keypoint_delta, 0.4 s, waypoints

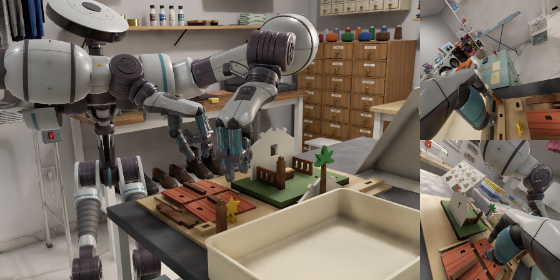R -40 265 949, 25 97 -7, 91 -26 -31, 6, tips 21 39 154, 23 77 155, 9 54 93. L 45 247 755, -1 100 -2, 48 3 87, 20, tips 21 -30 153, 23 -86 155, 8 -54 92. Camera 396, -1 24 97, 100 3 0

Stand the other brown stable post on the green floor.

R500500500496501501504499499t500500500i500500500m500500499 L470516448504500489490500512t500500500i500501500m500500500
